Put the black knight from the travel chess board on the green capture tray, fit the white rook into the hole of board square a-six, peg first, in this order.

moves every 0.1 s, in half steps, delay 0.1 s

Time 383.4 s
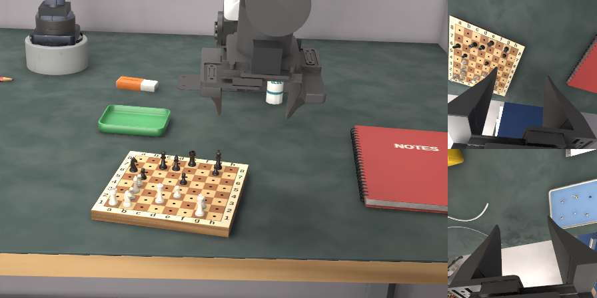C526 R369580444501600501600499502075 L516585448498600501600502503075

hold
L496498498496510502500
L490496496492524504492
L482496494486540506500
L472496494482552508490
L456492494478562510500
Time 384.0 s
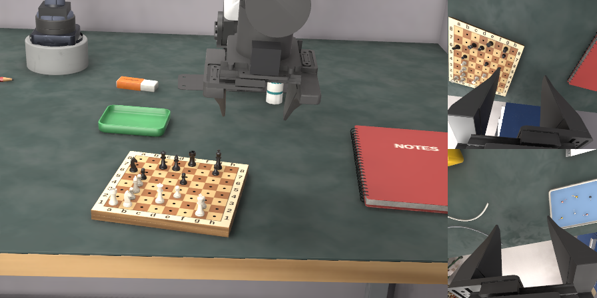C526 R369580444501600501600499502075 L515586448498600501600502496058

L444490490474566512491
L432492488474568514500
L424498488476568514491
L416502488476568514500
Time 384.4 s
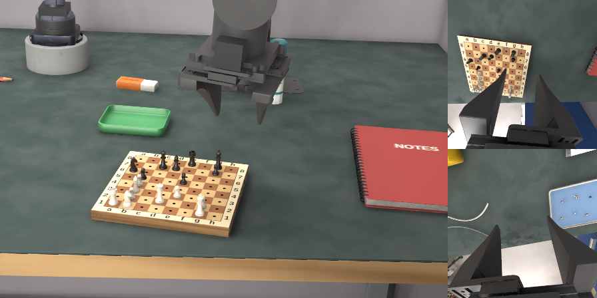C526 R369580444501600501600499502075 L508586448494600494595504470039

L412504490478568512491
L412504492478568512500
L414500492476568512490
L418500494476568512500
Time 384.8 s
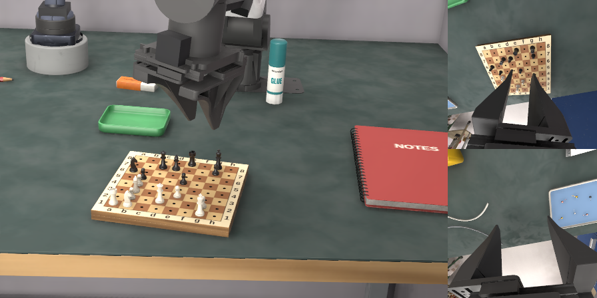C526 R369580444501600501600499502075 L497588447487599491582505443021

L424502494476568512494
L430502492476568512500
L438502492476568512500
L446502492476568512500
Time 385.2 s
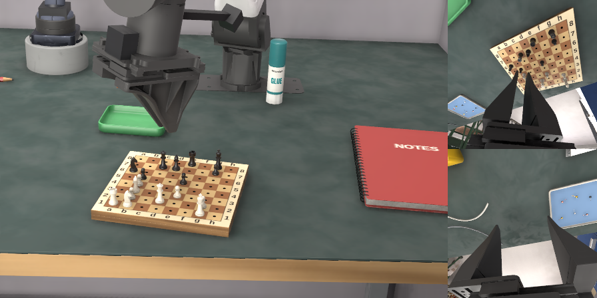C526 R369580444501600501600499502075 L486590448481598489562503422014

L452502494476568512500
L458500496478566512500
L464500498478564512500
L470500500484552510500
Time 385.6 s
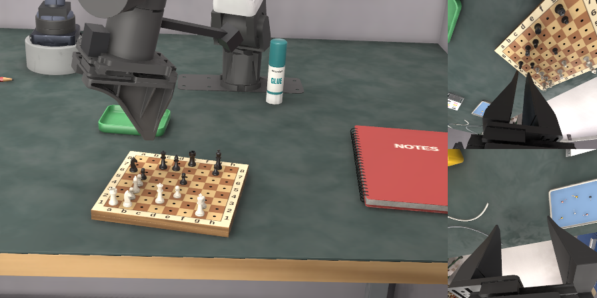C526 R369580444501600501600499502075 L481592448475596488539499408014

L476502502490534508500
L484502502494520504500
L488502500498510502500
L494502502
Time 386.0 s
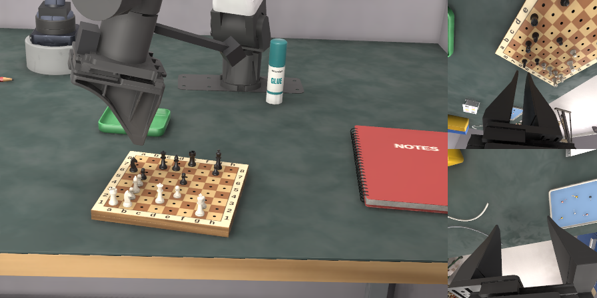C526 R369580444501600501600499502075 L479593448471595489525496403014

L494502502
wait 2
L490510498498500504500
L488518494496498508500
L486528492494498508500
L486538492494498508500
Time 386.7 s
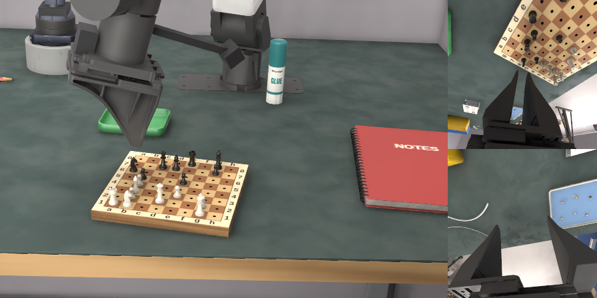C526 R369580444501600501600499502075 L479595447471595488525495403014

L488538496494498508500
L488534498
L492528502498498506500
L494520504
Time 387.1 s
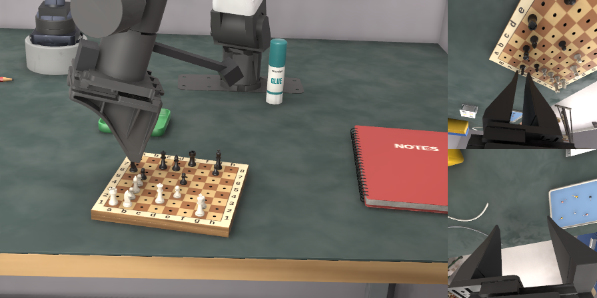C526 R369580444501600501600499502075 L479600448470594486525494403014

L494508502498500504500
L496504500
L496500502500500502500
L496500500
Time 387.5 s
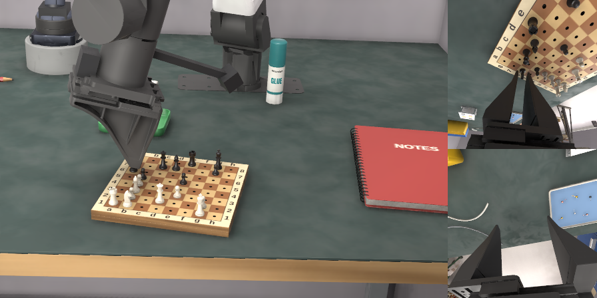C526 R369580444501600501600499502075 L479601447470594486525493403014

hold
hold
L498498500500500502493
L498496498
L498496498500500500500
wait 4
L498496498498500500495
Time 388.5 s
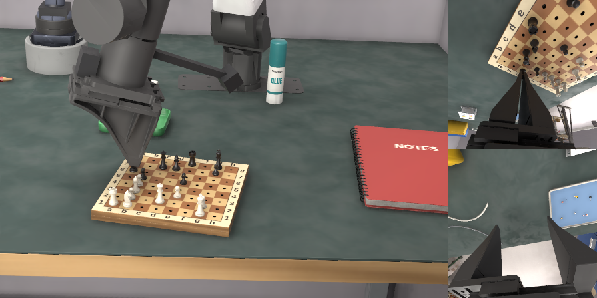C526 R369580444501600501600499502075 L479601447470594486525493403004

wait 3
L498488498496500502500
L498474496492500504500
L498464494490500504500
L498458494486500506500
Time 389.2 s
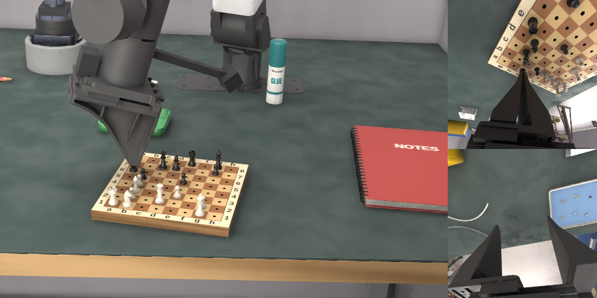C526 R369580444501600501600499502075 L479600447470594485525493403003

L496454494486500506500
L496458494
L498468496490500504500
hold
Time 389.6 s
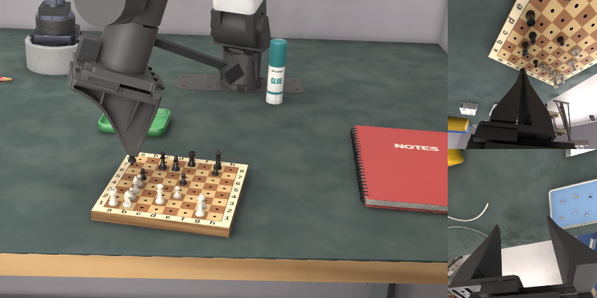C526 R369580444501600501600499502075 L478596446468593481525489404003

hold
L498482508502510500500
L498480518508520498500
L498470546508526496500
L496460570504528498500
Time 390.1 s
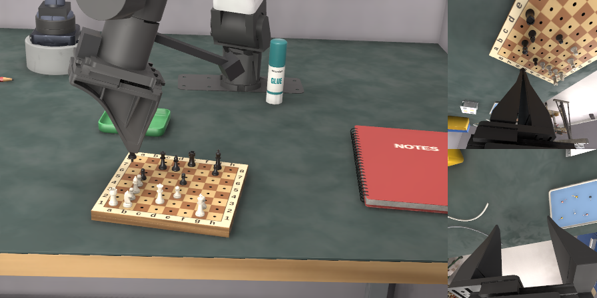C526 R369580444501600501600499502075 L479595448468593483523490403003

L492466590498522498500
L490474610494518500500
L490490628496516498500
L492504636500514496500
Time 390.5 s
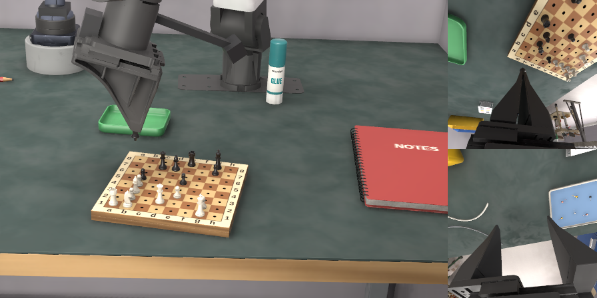C526 R369580444501600501600499502075 L477591459468594486513490401003

L498518642504512494500
L504524642506512494500
L500526622502514496500
L492524592498516500500
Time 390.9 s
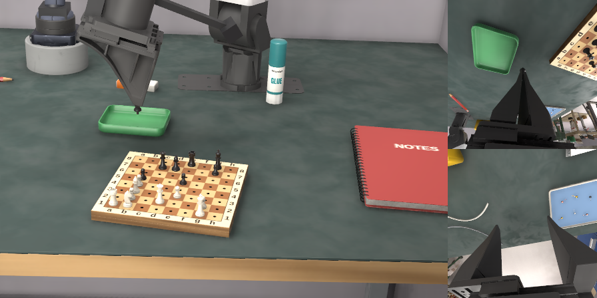C526 R369580444501600501600499502075 L476593480469595492503493400003

L484520562498520504500
L480516540498522506500
L484510520498518506500
L488506512
